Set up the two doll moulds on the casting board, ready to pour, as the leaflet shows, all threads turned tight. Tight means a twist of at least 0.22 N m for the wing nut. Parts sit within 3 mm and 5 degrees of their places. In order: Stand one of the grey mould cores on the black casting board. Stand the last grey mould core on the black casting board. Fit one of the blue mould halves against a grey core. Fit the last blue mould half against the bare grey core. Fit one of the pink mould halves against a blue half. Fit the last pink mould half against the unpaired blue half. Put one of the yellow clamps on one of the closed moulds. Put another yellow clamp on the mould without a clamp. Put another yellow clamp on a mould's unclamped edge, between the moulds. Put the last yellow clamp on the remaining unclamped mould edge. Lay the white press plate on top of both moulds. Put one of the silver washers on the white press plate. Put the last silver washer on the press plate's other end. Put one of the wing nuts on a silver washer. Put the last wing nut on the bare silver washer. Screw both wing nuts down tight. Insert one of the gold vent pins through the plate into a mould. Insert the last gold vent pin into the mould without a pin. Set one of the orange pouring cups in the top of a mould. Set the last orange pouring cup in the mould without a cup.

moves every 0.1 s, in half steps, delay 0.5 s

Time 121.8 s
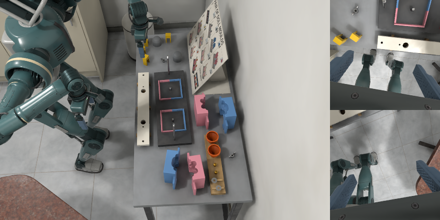C557 R412772418500600500490500400110e348735384 L461784520500600500492500400110e433740588

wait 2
R498500499500502500500
R498502496500504500500
R497504495501506498500e496508499
R495506493503510500500e487508497
R494506492503512500500e487512497
R493508489503514500500e488518495
R493512489506516499500e485520496
R492514491506516499500e484524494
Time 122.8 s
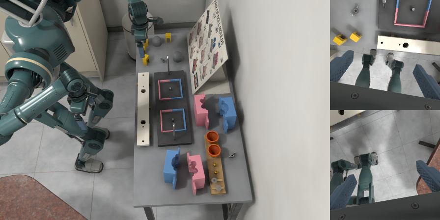C557 R412772418500600500489500401110e348735384 L461784520500600500492500400110e433740588

R494514492506518499500e487528494
R495516496506518499500e494530495
R497518497507518501500e495528496
R499520502507516501500e498530496
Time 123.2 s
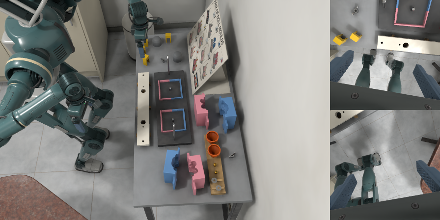C557 R410774416500600503479503402110e345738383 L461784520500600500492500400110e433740588

R501520506507516501500e504536495
R504520511507514501500e512536495
R507518514506514502500e515534497
R509518518506512502500
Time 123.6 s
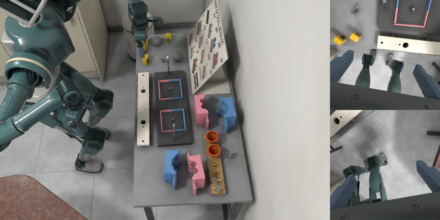C557 R409777415501600507467508406110e343744382 L461784520500600500492500400110e433740588

R511518522505510504500e523530498
R514514524503508503500e530526499 Le498496499
R515510526502508501500e533520498
R515508526499508502500e536514501 Le498500499
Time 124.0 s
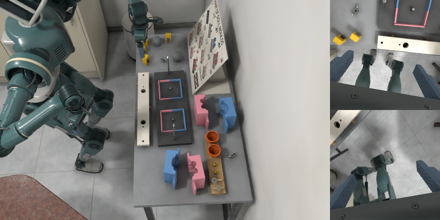C557 R410781417502599513457512410110e343751381 L461784520500600500492500400110e433740588

R515506526496506502500e538508501
R515504523496504502500e536502501
R514502524494504501500e534496502
R513500521493504502500e532492503 Le501506498
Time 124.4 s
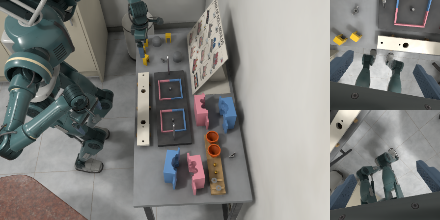C557 R412785421500599515451514414110e348756381 L461785520500600500492500400110e433739588

R512498517492504501500e532492503
R511496515492504501500e527490505 Le500504500
R508498512493502499500e522488505
R508496509493502499500e517486504 Le500500500
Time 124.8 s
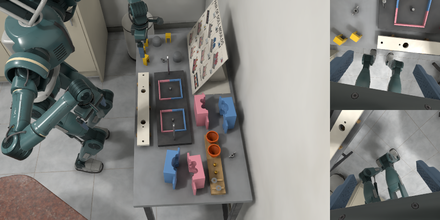C557 R415786427500599512447510416110e357758381 L461784519500600500492500400110e433739588

R506496508493502499500e515484504
R505496507493504499500
R503498505
R503500503497502500500
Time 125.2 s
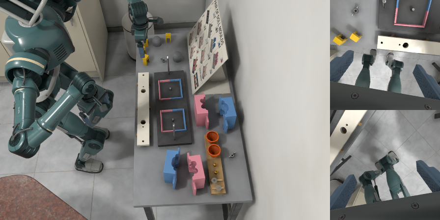C557 R417785430499600506444505417110e362757382 L461784520500600500492500400110e433740588

R502500501497500500500
hold
hold
hold
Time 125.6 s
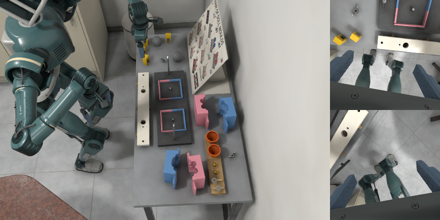C557 R419784431500600501443501418110e366754383 L461784520500600500492500400110e433740588

B501499501
B504496503
B508491506
B513486509
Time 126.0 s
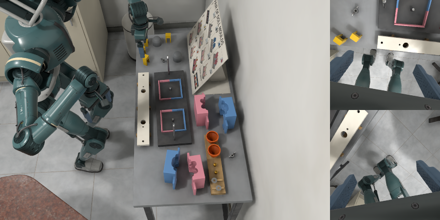C557 R419784432500600500443500418110e367754383 L461784520500600500492500400110e433740588

B518482513
R501500498 B522478516
B525475519
B528471521
B531468523
